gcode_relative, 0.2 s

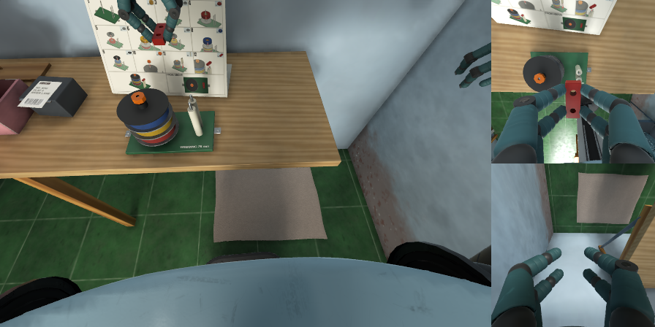R 488 -590 995, 26 0 -97, 2 100 0, 31, tips 18 -24 131, 19 24 131, -19 23 131, -19 -23 131. L 555 122 1098, 0 0 -100, -4 -100 0, 16, tips 18 16 130, 19 -16 130, -19 -16 130, -19 16 130. Base. Camera 120 -9 1306, 49 -4 -87, -9 -100 0

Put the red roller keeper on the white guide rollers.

T1 G91 G1 X-0.4 Y-0.5 Z-0.1 A0.0 B0.0 C0.0 S31.2
T2 G91 G1 X-0.4 Y-0.5 Z0.3 A0.0 B0.0 C0.0 S1.4
M100 (base) -4.2 -18.9 0.0
